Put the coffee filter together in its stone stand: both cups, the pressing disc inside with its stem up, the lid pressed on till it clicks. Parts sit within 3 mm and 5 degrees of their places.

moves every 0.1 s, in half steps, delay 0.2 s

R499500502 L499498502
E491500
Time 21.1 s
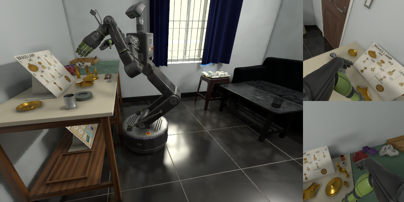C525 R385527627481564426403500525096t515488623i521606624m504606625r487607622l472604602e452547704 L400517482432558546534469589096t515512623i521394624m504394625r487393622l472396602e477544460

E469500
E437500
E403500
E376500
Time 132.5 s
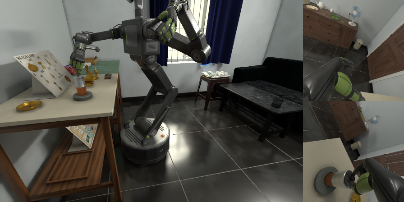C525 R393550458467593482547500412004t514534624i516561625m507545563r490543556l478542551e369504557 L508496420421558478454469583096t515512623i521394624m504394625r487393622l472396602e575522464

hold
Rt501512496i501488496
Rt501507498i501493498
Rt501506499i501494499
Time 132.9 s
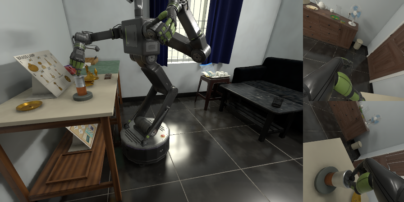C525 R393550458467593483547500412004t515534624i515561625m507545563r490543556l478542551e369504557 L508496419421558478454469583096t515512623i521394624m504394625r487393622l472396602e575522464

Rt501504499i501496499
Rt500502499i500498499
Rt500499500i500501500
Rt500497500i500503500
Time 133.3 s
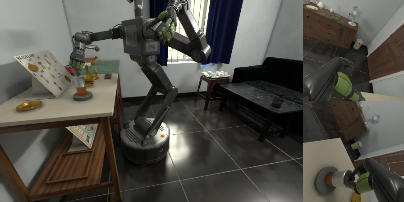C525 R393550458467593483547501412007t515532624i515563625m507545563r490543556l478542551e369504557 L508496419421558478454469583096t515512623i521394624m504394625r487393622l472396602e575522464

Rt500496500i500505500
Rt500490500i500509500m500499505r500500503l500499504
Ri499507500m500499506r500499504l500499503
Rm500500506r500498507l501498506
Rt500497500m499500506r500499504l500500503
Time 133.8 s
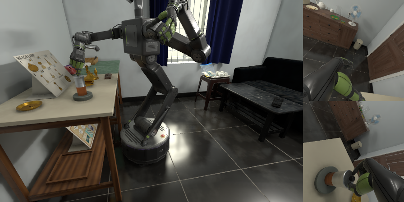C525 R393550458467593483547501412018t515524624i515571625m507544567r490542558l478541553e369504557 L508496419421558478454469583096t515512623i521394624m504394625r487393622l472396602e575522464

Rm499500505r500501504l500500503
R499494502m500499504r500500502l500500502
R499480502m500500502r500500502
R501464504
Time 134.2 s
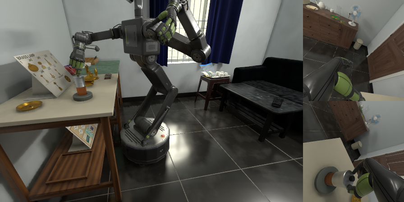C525 R393550458467593483547501412021t515522624i515573625m506543573r490542564l478540557e369504557 L508496419421558478454469583096t515512623i521394624m504394625r487393622l472396602e575522464

R507450517r500499501l501500501
R512438532r500499501e490464516
R515434548e485458531
R519440555r500500501l500499501
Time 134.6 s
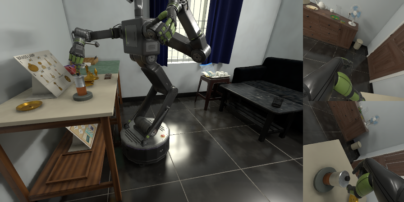C525 R395538462467593483547500412022t515521624i515573625m506543574r490540565l479540559e368499559 L508496419421558478454469583096t515512623i521394624m504394625r487393622l472396602e575522464

R520452552
R515460541
R509474529
R506482519
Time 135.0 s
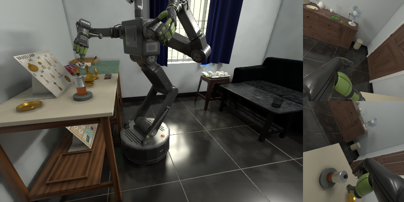C525 R398529471467593483547500412022t515521624i515573625m506543574r490540566l479539560e365492566 L508496420421558478454469583096t515512623i521394624m504394625r487393622l472396602e575523463

R504488514
R502490511
R502494507
hold
